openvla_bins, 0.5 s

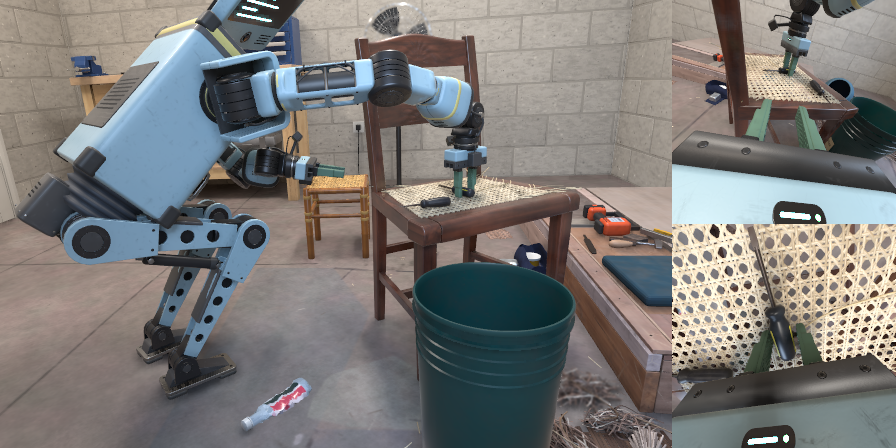R 358 -90 1278, 6 95 30, 88 -19 42, 34. L 12 -147 1300, 99 12 -2, -6 31 -95, 35. Camera 782, -5 -95 -30

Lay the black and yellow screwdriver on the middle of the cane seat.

128 124 126 128 128 128 128 128 128 128 128 128 128 81
